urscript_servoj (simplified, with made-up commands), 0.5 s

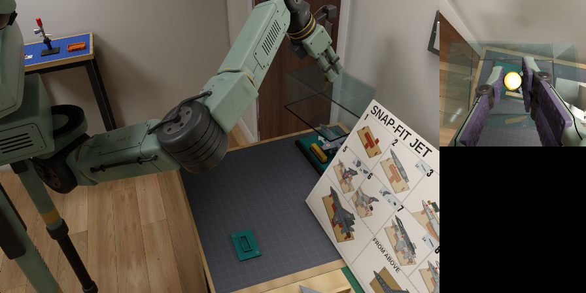R joints 52 110 -71 86 -90 80 34, 876 -33 280, 58 5 -81, 8 -100 -1, 23. Torso joints 596. Base. Camera 338 -758 715, 24 76 -60, 93 -37 -9
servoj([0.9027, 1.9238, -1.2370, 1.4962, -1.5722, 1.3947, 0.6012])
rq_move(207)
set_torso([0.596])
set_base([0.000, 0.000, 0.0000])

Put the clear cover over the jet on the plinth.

servoj([0.8428, 1.9383, -1.3014, 1.4270, -1.6563, 1.4211, 0.7506])
rq_move(227)
set_base([0.000, 0.000, -0.0004])
